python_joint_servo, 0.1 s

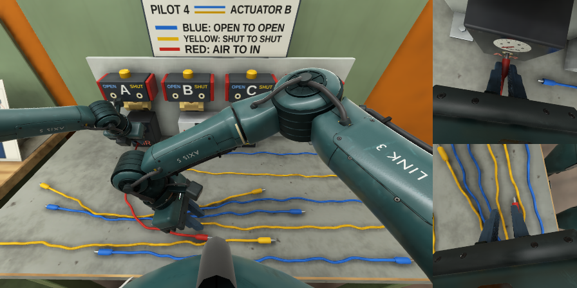R joints 97 -15 -112 88 -76 96 11, 310 45 63, -2 -49 -87, -100 3 0, 23. L joints 96 49 -115 89 -112 48 -128, 606 290 64, 51 1 -86, -2 -100 -2, 12. Torso joints 357. Base. Head 0 42. Camera 113 1 492, 74 0 -67, 0 -100 0
right.servo_j([1.689, -0.268, -1.953, 1.531, -1.326, 1.671, 0.190])
right.gripper.move(0.023)
left.servo_j([1.670, 0.852, -2.002, 1.562, -1.955, 0.839, -2.241])
left.gripper.move(0.012)
torso.move(0.357)
base.move(0.000, 0.000, 0.000)
head.move(0.001, 0.734)

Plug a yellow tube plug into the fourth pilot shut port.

right.servo_j([1.762, -0.138, -1.923, 1.615, -1.311, 1.704, 0.132])
left.servo_j([1.665, 0.841, -1.999, 1.540, -1.946, 0.835, -2.253])
left.gripper.move(0.000)
head.move(0.002, 0.733)
